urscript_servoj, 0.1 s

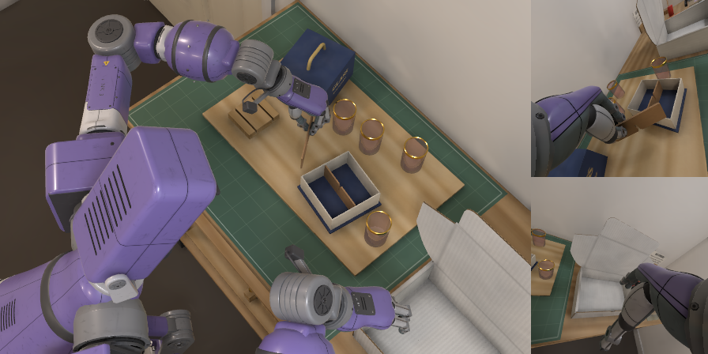R joints 146 47 -76 114 -97 97 -114, 492 -139 300, 0 0 -100, 100 0 0, 96, tips 15 -12 123, 21 106 124, 4 106 125, -13 107 122. L joints 118 88 -79 117 83 -56 15, 495 342 126, 7 -2 -100, -95 29 -7, 0, tips 15 -39 124, 24 -51 126, 7 -53 125, -10 -42 56. Torso joints 338. Base. Camera 316 -478 1463, 4 47 -88, 99 -15 -3
servoj([2.5555, 0.8249, -1.3332, 1.9976, -1.6864, 1.6956, -1.9953]) # right
rq_move(0) # right
set_thumb([0.015, -0.012, 0.123]) # right
set_index([0.021, 0.106, 0.124]) # right
set_middle([0.004, 0.106, 0.125]) # right
set_ring([-0.013, 0.107, 0.122]) # right
servoj([2.0589, 1.5335, -1.3833, 2.0364, 1.4466, -0.9709, 0.2531]) # left
rq_move(255) # left
set_thumb([0.015, -0.039, 0.124]) # left
set_index([0.024, -0.051, 0.126]) # left
set_middle([0.007, -0.053, 0.125]) # left
set_ring([-0.010, -0.042, 0.056]) # left
set_torso([0.338])
set_base([0.000, 0.000, 0.0000])

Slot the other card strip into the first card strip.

servoj([2.0552, 1.4252, -1.3645, 1.9569, 1.5492, -0.9719, 0.0819]) # left
set_thumb([0.017, -0.056, 0.118]) # left
set_index([0.022, -0.043, 0.122]) # left
set_middle([0.006, -0.046, 0.122]) # left
